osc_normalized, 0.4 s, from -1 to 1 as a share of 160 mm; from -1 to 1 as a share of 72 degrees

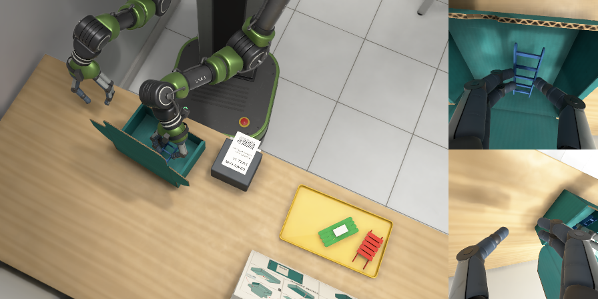R 458 -290 92, 37 28 -89, -19 96 22, 48, tips 0 -33 145, 12 31 146, -12 32 147. L 555 -49 55, 23 -17 -96, 35 93 -8, 29, tips 0 25 145, 12 -22 147, -12 -18 146. Base. Camera 994 202 1489, -32 -6 -95, -23 97 2

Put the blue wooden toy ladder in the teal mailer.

[-0.002, 0.002, 0.002, 0.000, 0.000, 0.000, 0.24, 0.000, 0.000, 0.000, 0.000, 0.000, 0.000, 0.000, 0.000, 0.000, -0.003, -0.003, -0.144, 0.006, 0.015, 0.000, 0.78, 0.000, 0.019, 0.004, 0.000, -0.016, -0.001, 0.000, -0.012, 0.002, 0.000, 0.000, 0.000]
